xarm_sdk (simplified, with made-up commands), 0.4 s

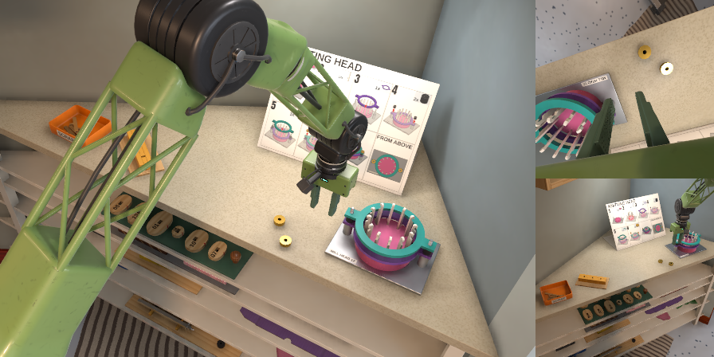R 876 -51 109, 0 0 -100, -18 98 0, 34. Camera 142 -465 1004, 56 44 -70, 66 -75 5
arm.set_servo_cartesian([875.9, -50.5, 109.3, -179.9, -0.1, -169.6])
arm.set_gripper_position(282)

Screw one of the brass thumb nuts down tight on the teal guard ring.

arm.set_servo_cartesian([849.4, -30.6, 108.9, -179.8, 0.1, -131.7])
